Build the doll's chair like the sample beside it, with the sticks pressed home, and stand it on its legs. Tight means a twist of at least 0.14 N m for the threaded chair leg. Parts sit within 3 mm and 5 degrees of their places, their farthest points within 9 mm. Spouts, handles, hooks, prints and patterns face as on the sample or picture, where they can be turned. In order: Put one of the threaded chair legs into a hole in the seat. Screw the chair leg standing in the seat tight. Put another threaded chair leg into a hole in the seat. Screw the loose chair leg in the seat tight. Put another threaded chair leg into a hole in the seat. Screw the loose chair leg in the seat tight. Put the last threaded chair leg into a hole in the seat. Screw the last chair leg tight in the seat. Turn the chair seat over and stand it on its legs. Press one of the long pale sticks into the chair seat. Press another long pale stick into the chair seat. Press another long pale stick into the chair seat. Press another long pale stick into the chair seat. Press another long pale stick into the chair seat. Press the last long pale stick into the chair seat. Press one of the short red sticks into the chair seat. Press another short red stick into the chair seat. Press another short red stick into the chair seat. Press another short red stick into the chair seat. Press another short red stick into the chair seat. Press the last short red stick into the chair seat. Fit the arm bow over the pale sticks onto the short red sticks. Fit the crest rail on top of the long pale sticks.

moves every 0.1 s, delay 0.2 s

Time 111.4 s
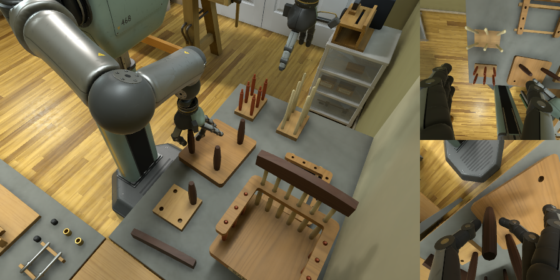C552 R492683393500600500587500550031t500475645i523593636m500524646r477599633e474579331 L569628435499600500447500415126t500576645i523426647m500426647r477426647e552534505

R499499500500449500500i500504497r500501499e503491503
R498500501500449500500i500503498r500501499
R498499501500448499500
R498499500500448499500r500502498e502492503
R499499500499448499500
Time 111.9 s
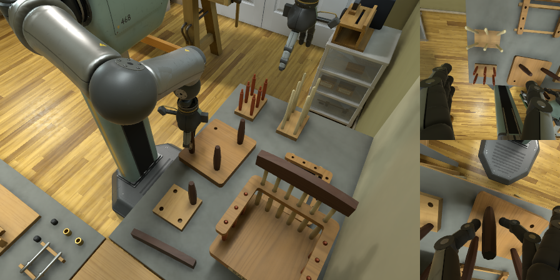C552 R492683393500600500507500600032t500474645i523603629m500524646r477601631e475575333 L569628435499600500447500415126t500576645i523426647m500426647r477426647e552534505

R499499500499448500500
R498499500500448500500e502491503
R498499500500449500500
R499499499500449499500
R499500500500449499500e503491505
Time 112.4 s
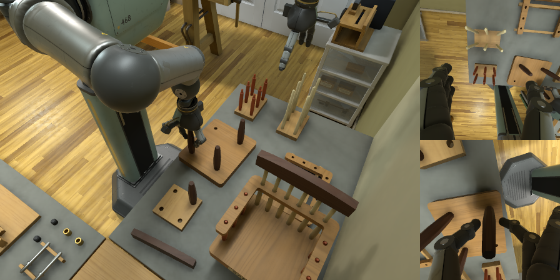C552 R491683393500600500427500568032t500474645i523603629m500524646r477601631e477570335 L569628436499600500447500415126t500576645i523426647m500426647r477426647e552534505

R499500500499449500500
R499499500500448500500
R499499500500448500500
R499499500500448499500
R499499499500449499500e499498500
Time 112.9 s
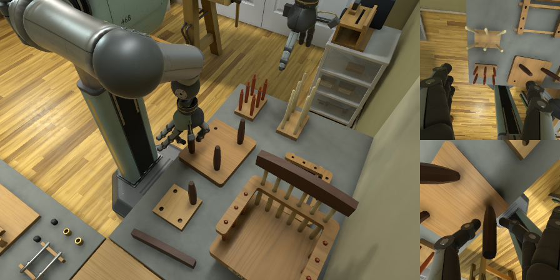C552 R491683393500600500405500467032t500474645i523603629m500524646r477601631e478565337 L569628436499600500447500415126t500576645i523426647m500426647r477426647e552534505

R499499499500448500500e498503498
R499499500499448500500
R499499500500449499500
R499499500500459500500t500502500m500497500r500502498e500499500
R499500500500478500500t500506500m500494500
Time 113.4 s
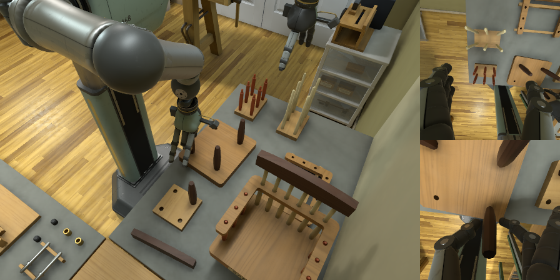C552 R491683393500600500475500403032t500474645i523603629m500524646r477601631e479564338 L569628435499600500447500415126t500576645i523426647m500426647r477426647e552534505

Rt500509500m500491500
Rt500510500m500495500
Rt500499500m500499500
R499500500t500510496i500498501m500483493r500501499
Rt500522489i500496504m500465480r500498501
Rt500532482i500494505m500455468r500495504
